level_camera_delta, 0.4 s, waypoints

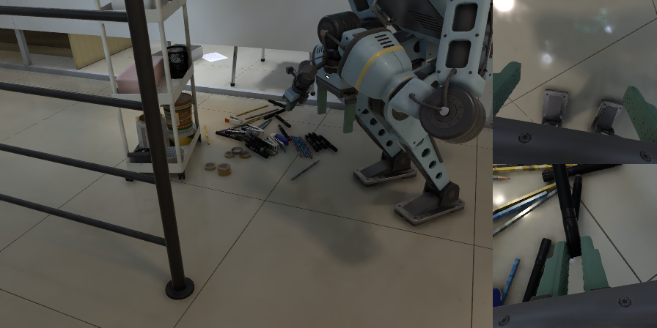R 147 719 1723, -25 84 49, 75 -16 65, 15. L 190 449 996, 0 100 0, -35 0 93, 110. Camera 812, -2 49 87, 100 4 0

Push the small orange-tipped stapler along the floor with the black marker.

R460480510519456480494 L500501500500500500500
